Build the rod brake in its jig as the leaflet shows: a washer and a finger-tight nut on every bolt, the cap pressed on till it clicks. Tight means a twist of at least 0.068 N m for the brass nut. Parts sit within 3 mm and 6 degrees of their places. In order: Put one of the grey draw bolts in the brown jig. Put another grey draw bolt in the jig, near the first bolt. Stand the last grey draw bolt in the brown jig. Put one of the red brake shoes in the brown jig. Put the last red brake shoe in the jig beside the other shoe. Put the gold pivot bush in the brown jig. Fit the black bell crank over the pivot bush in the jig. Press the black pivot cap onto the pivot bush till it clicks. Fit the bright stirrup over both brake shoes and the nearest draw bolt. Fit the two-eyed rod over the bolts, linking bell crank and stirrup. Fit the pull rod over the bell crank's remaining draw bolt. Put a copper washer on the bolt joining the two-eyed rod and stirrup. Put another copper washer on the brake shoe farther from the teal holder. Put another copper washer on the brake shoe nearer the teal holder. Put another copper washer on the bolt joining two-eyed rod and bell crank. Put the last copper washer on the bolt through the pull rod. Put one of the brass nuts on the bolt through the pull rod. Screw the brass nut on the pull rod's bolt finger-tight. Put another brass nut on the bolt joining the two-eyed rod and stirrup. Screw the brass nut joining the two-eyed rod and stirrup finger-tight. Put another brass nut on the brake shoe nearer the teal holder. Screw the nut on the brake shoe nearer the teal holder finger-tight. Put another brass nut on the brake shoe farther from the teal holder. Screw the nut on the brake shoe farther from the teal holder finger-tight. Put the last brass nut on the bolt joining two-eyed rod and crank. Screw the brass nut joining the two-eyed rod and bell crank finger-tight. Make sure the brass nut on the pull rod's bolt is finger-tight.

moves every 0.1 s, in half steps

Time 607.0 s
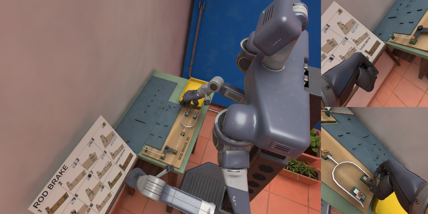C550 R537742452496600501403496523000t517535606i519556608m506545563r490543556l478542551e629703406 L476735339500600500566500425000t521456580i518453624m506456574r490460566l478461560e560691283

R503502501499500498500
hold
hold
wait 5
R500500500
hold
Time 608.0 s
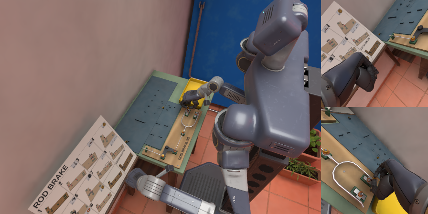C550 R537742451497600501403497523000t517535606i519556608m506545563r490543556l478542551e629704406 L476736339500600500566500425000t521456580i518453624m506456574r490460566l478461560e560691283

hold
hold
R501502497500504500500
R501504493502508499500
R503504492502510499500
R503504492501510502500
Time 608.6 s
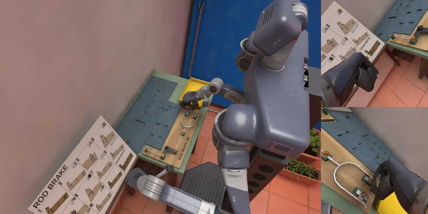C550 R537743450497600502404497528000t517535606i519556608m506545563r490543556l478542551e630702405 L476736339500600500566500425000t521456580i518453624m506456574r490460566l478461560e560691283

R502504495
R502504499
R503506501
R503506501
R501506502
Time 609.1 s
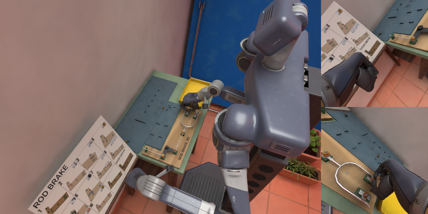C550 R537744449497600502405496531000t517535606i519556608m506545563r490543556l478542551e631701403 L476736339500600500566500425000t521456580i518453624m506456574r490460566l478461560e560691283

R501508502
R501508502
R503506501
R503504501
hold
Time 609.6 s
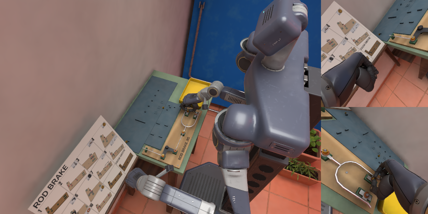C550 R537746450496600502405496530000t517535606i519556608m506545563r490543556l478542551e631701403 L476735339500600500566500425000t521456580i518453624m506456574r490460566l478461560e560691283

hold
Rm500500501
Rt500500499i500502499m500500502r500499501l500500501
Rt500498500i500505500m500500503r500499502l500499502
Rt498498500i503504500r500499503
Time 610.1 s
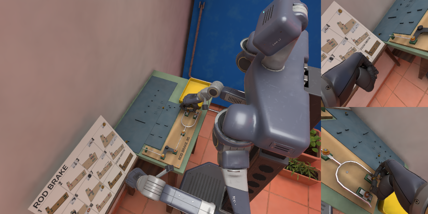C550 R537746449497600502405496530003t517534605i519559607m506545565r490542557l478541552e631701403 L476736339500600500566500425000t521456580i518453624m506456574r490460566l478461560e560691283

Rt495499500i506501500m500500502l501499502
Rt492501500i508498500m500500502r500500502l501500502
Rt492502500i507497500
Rt496503500i503496500m500500502r500500501
Rt501505499i499494499r500500501l500500501
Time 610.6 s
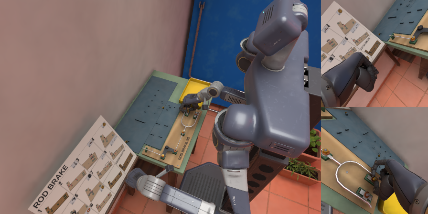C550 R537746449497600502405496530000t508536606i528557607m506544568r490542560l478541555e631701403 L476735339500600500566500425000t521456580i518453624m506456574r490460566l478461560e560691283

Rt504507499i495493498
Rt505505499i495494498r500500501
Rm500500501
Rt505503498
Ri498497498l501500501
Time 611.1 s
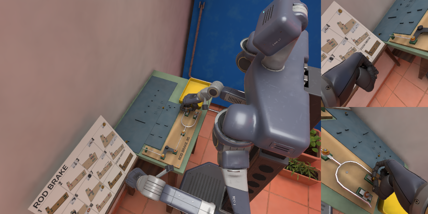C550 R537746450497600502405496530000t511537606i524554608m506544569r490542561l478541555e631701403 L476736339500600500566500425000t521456580i518453624m506456574r490460566l478461560e560691283

Rt505503498
Rt505503498i497497498r500500501
Rt506504498i497497498
hold
Rt505505498
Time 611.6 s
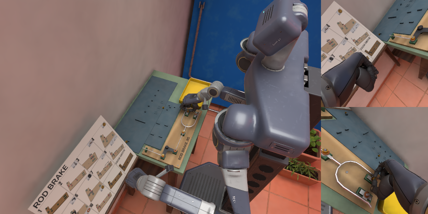C550 R537746450497600502405496530000t516536606i519556608m506544569r490542562l479541556e631701403 L476735339500600500566500425000t521456580i518453624m506456574r490460566l478461560e560691283

Rt502500500i499501500
Rt502499500i499503500
Rt502498499i499505499
Rt500498499i500504499
Rt496499499i504502500
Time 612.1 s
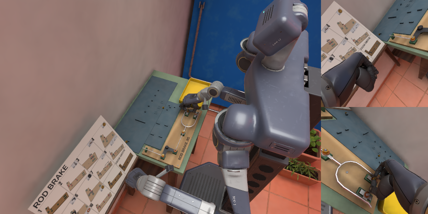C550 R537746449496600502405496530004t518533606i518560607m506544569r490542562l479541556e631701403 L476736339500600500566500425000t521456580i518453624m506456574r490460566l478461560e560691283

Rt491500500i507499500
Rt490502500i509496500
Rt493503500i505495500
Rt499504500i501495500
Rt504506499i497494498
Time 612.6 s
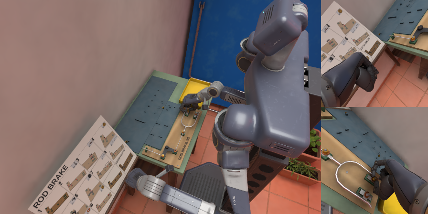C550 R537746449497600502405496530000t508536605i527555608m506544569r490542562l479541556e631701403 L476736339500600500566500425000t521456580i518453624m506456574r490460566l478461560e560691283

Rt505507499i495493498
Rt505505499
Ri497496498
Rt505503498i498497498
Rt505503498i498497498
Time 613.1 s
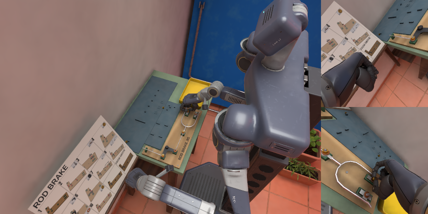C550 R537746450497600502405496530000t512537606i524554608m506544569r490542562l479541556e631701403 L476735339500600500566500425000t521456580i518453624m506456574r490460566l478461560e560691283

Rt506503498i497497498
hold
Rt505504497i497497497
Rt505505497
hold
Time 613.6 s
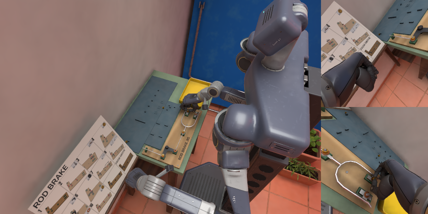C550 R537746450497600502405496530000t516536606i519556608m506544569r490542562l479541556e631701403 L476735339500600500566500425000t521456580i518453624m506456574r490460566l478461560e560691283

Rt502499500i499501500
Rt501498500i499504500
Rt501497500i500505500
Rt498498500i503503500
Rt493500500i506500500
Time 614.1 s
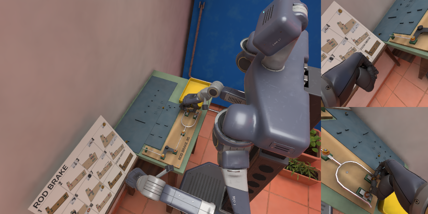C550 R537746449497600502405496530005t517533606i520560608m506544569r490542562l479541556e631701403 L476736339500600500566500425000t521456580i518453624m506456574r490460566l478461560e560691283

Rt490502500i508497500
Rt491502500i506496500
Rt497504499i503495499
Rt502505499i498494499
Rt505507499i496493498
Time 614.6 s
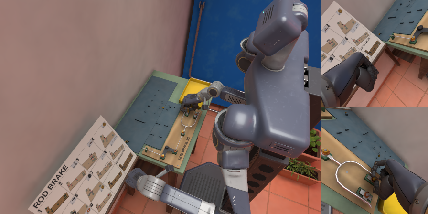C550 R537746450497600502405496530000t509537605i526554607m506544569r490542562l479541556e631701403 L476736339500600500566500425000t521456580i518453624m506456574r490460566l478461560e560691283

Rt505505499
Rt505504499i497496498
Ri497497498
Rt505503498
Rt505503498i497497498
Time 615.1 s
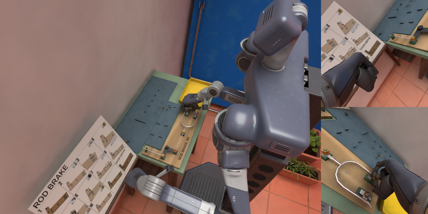C550 R537746450497600502405496530000t512537606i523554608m506544569r490542562l479541556e631701403 L476735339500600500566500425000t521456580i518453624m506456574r490460566l478461560e560691283

Rt505503497
Rt506504497i497497497
hold
Rt505505498
Rt502499500i499501500
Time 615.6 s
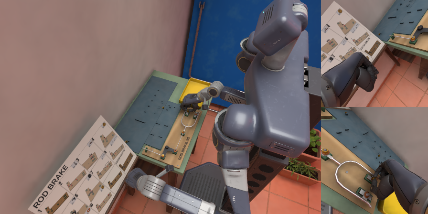C550 R537746450497600502405496530000t517535606i519556608m506544569r490542562l479541556e631701403 L476735339500600500566500425000t521456580i518453624m506456574r490460566l478461560e560691283

Ri499504500
Rt501498500i499505500
Rt499498500i501504500
Rt495499500i505501500
Rt491501500i508498500
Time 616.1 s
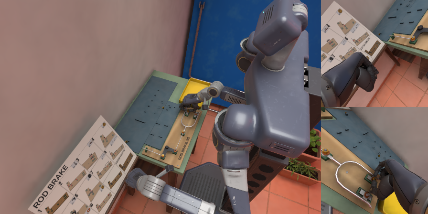C550 R537746449497600502405496530005t516533606i520561608m506544569r490542562l479541556e631701403 L476736339500600500566500425000t521456580i518453624m506456574r490460566l478461560e560691283

Rt491502500i508496500
Rt494503500i504495500
Rt500504499i500495499
Rt504506499i496493498
Rt505507498i496493497
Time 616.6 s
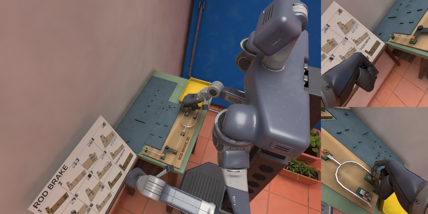C550 R537746450497600502405496530000t509537606i526554607m506544569r490542562l479541556e631701403 L476736339500600500566500425000t521456580i518453624m506456574r490460566l478461560e560691283

Rt505504499i497496498
hold
Rt505503499i497497498
Rt505503498i497497498
Rt506503498i497497498
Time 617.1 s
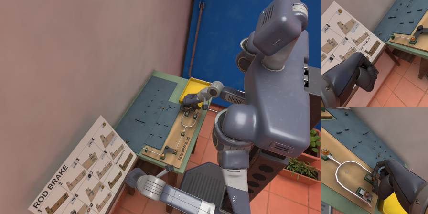C550 R537746450497600502405496530000t513537606i523555608m506544569r490542562l479541556e631701403 L476735339500600500566500425000t521456580i518453624m506456574r490460566l478461560e560691283

Ri497497498
Rt505504498
Rt505505497i498496497
hold
Rt502499499i499502499
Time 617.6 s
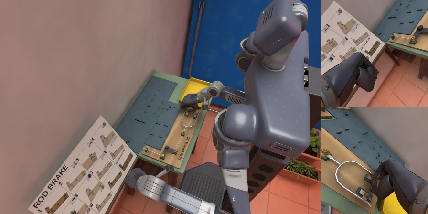C550 R537746450497600502405496530000t518536606i519556608m506544569r490542562l479541556e631701403 L476735339500600500566500425000t521456580i518453624m506456574r490460566l478461560e560691283

Rt501497500i499505500
Rt500497500i500505500
Rt497499500i503503500
Rt493501500i507499500
Rt490502500i509497500
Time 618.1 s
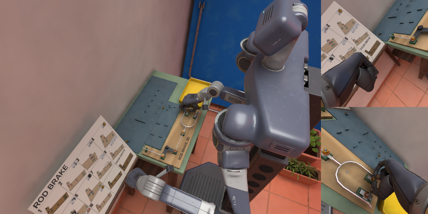C550 R537746449497600502405496530004t513533606i523560608m506544569r490542562l479541556e631701403 L476736339500600500566500425000t521456580i518453624m506456574r490460566l478461560e560691283

Rt492503500i506496500
Rt497504499i502495499
Rt502506499i497493498
Rt505507499i495493498
Rt505504499
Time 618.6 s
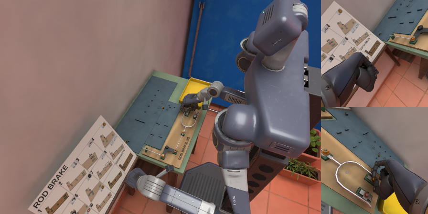C550 R537746449496600502405496530000t509538606i525554608m506544569r490542562l479541556e631701403 L476735339500600500566500425000t521456580i518453624m506456574r490460566l478461560e560691283

Rt505504499
Rt506504498i498496498
Rt506504498i498496498
Ri497496497
Rt506504497i497496497
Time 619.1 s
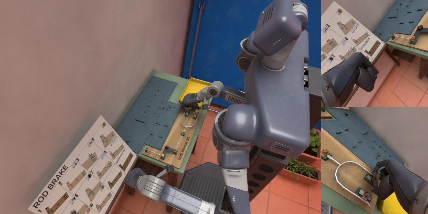C550 R537746450496600502405496530000t513536607i522555608m506544569r490542562l479541556e631701403 L476735339500600500566500425000t521456580i518453624m506456574r490460566l478461560e560691283

Rt506504497i497496497
hold
Rt504505497
Rt502499500i499501500
Rt502498499i499504499
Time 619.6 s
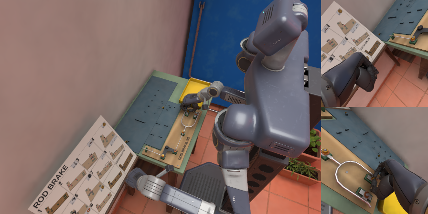C550 R537746450497600502405496530001t518535606i519557608m506544569r490542562l479541556e631701403 L476735339500600500566500425000t521456580i518453624m506456574r490460566l478461560e560691283

Ri498505499
Rt498499500i501503500
Rt494500500i505501500
R501500502t490501500i508498500
Rt491502500i508496500
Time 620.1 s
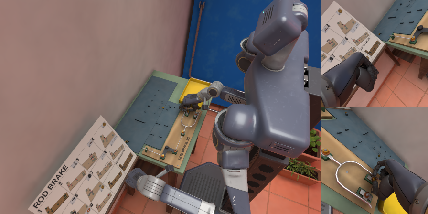C550 R537746449497600502405496530003t511534605i525559608m506544569r490542562l479541556e631701403 L476736339500600500566500425000t521456580i518453624m506456574r490460566l478461560e560691283

Rt495503500i504495500
Rt500505500i499494499
Rt505507499i496493498
Rt506505499i496494498
hold
